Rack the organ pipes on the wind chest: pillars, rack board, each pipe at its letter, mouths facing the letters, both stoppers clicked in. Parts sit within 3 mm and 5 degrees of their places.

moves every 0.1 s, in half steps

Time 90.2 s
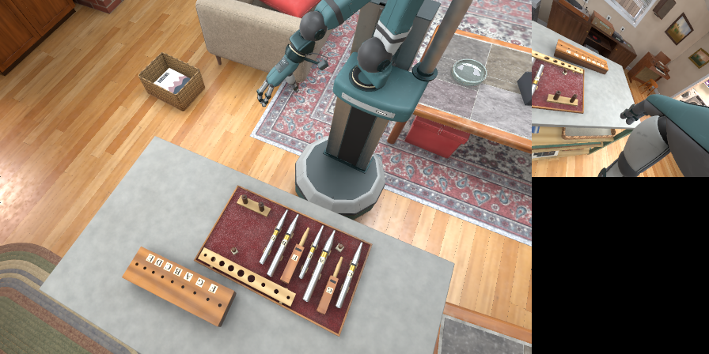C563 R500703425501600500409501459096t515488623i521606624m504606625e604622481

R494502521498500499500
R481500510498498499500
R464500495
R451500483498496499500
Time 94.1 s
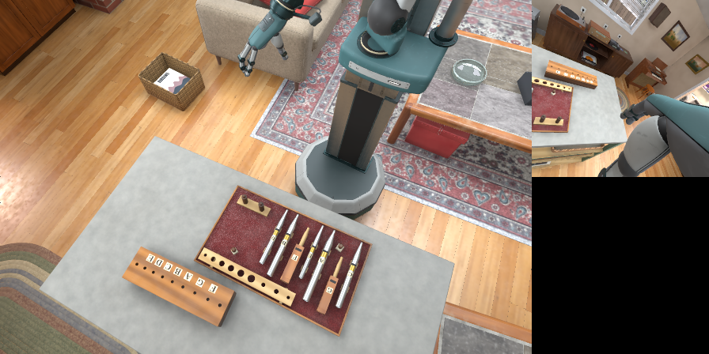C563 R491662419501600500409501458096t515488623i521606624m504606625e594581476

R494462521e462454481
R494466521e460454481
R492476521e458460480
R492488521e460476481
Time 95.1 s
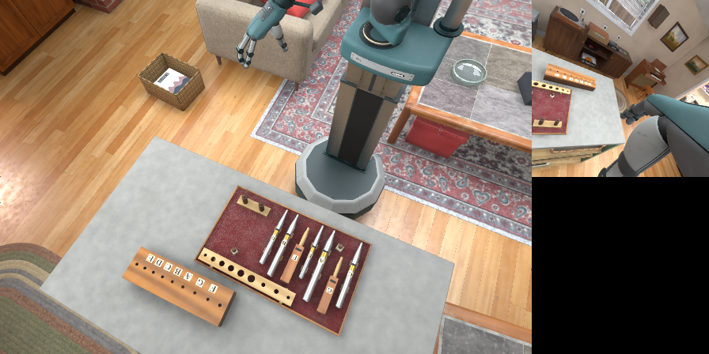C563 R491655419501600500409501458096t515488623i521606624m504606625e593571476

B500500488
B500500475
R493500523498500499500 B500500462
B500500451
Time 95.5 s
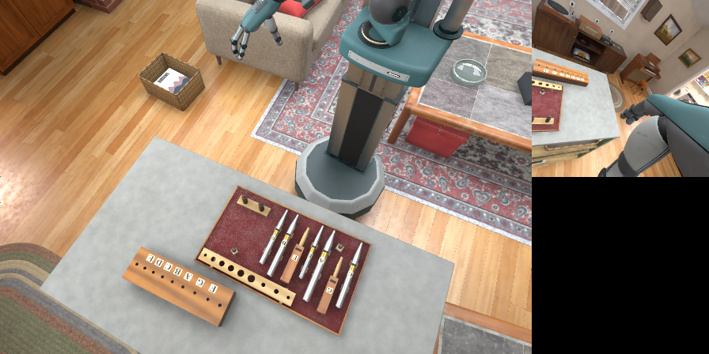C563 R487654426501600500407501464096t515488623i521606624m504606625e593571476

R493500523 B500500441
B500500434
R495500524 B500500428
B499500424
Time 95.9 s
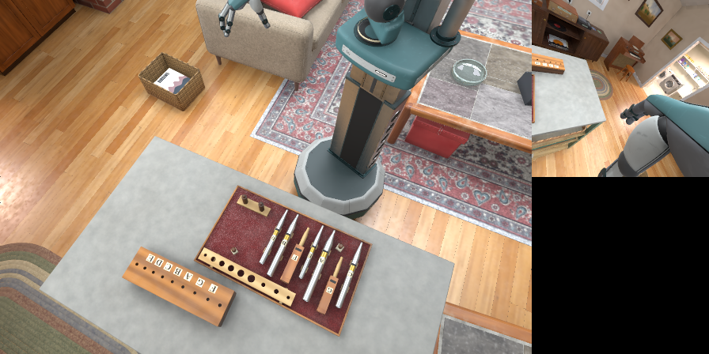C563 R477654447501600500402501482096t515488623i521606624m504606625e591571476

B499500418
B498500416
B498500420
B499500428
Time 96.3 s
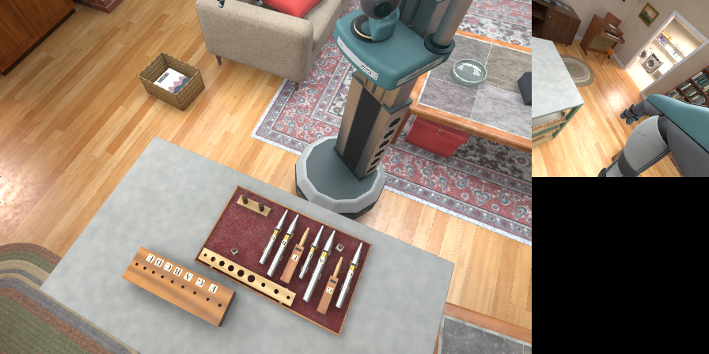C563 R472654475501600500400501506096t515488623i521606624m504606625e589571477

B501500434
B501500442
B501500452
R495506536 B500500464
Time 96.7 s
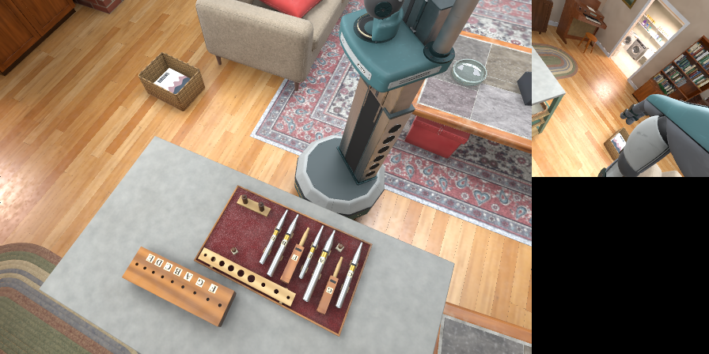C563 R475653495500600501403500524096t515488623i521606624m504606625e585571479

B500500476
B500500488
R488510560 B505500495
B513500494
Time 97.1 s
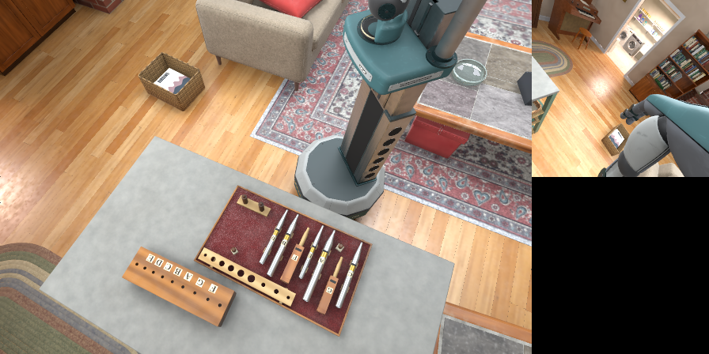C563 R472654498501600500404501528096t515488623i521606624m504606625e577571481

B524499490
B535499484
B546499481
B554499477
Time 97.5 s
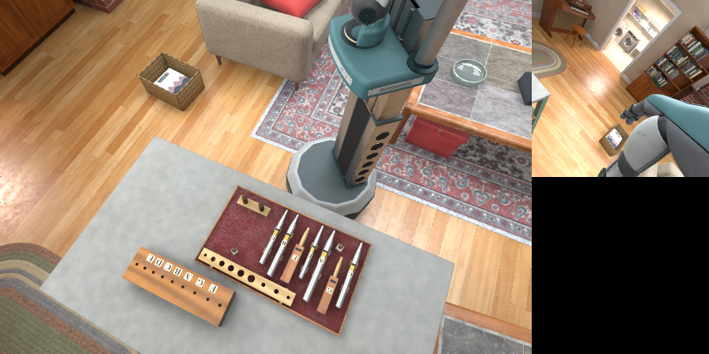C563 R460654499500600501405500533096t515488623i521606624m504606625e563571478

B560498473
R512502554 B565498470
B567498470
B567498469
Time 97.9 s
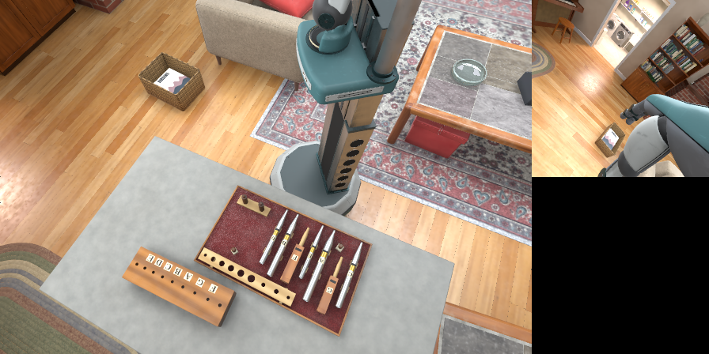C563 R432655505501600500409500542096t515488623i521606624m504606625e536571473

B565498468
B561498471
B555499475
B547499480
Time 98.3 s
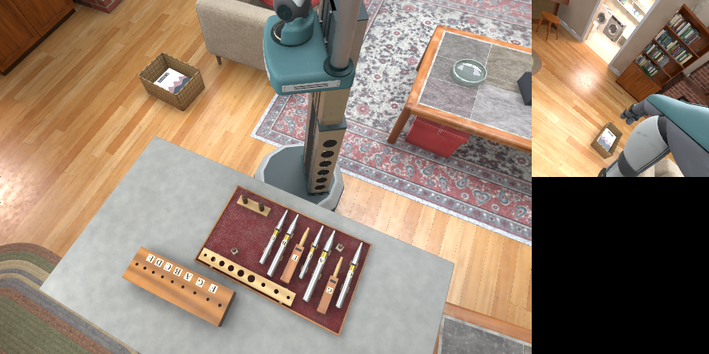C563 R412655521500600498412501548096t515488623i521606624m504606625e515571469

B537499483
B527499488
R501502515 B515500494
B505500500
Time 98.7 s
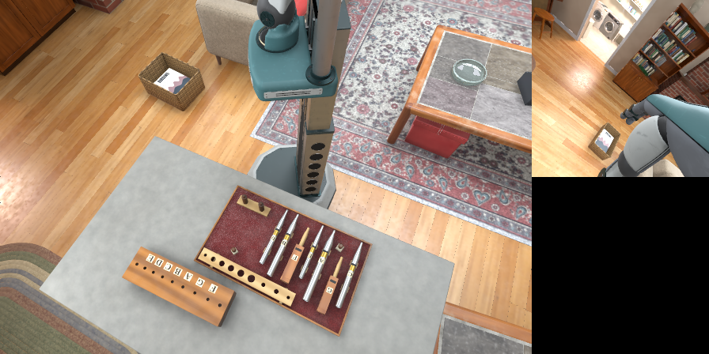C563 R403655519500600499414501551096t515488623i521606624m504606625e503571468

B501500507
B502500518
B503500529
R495502502 B504500540
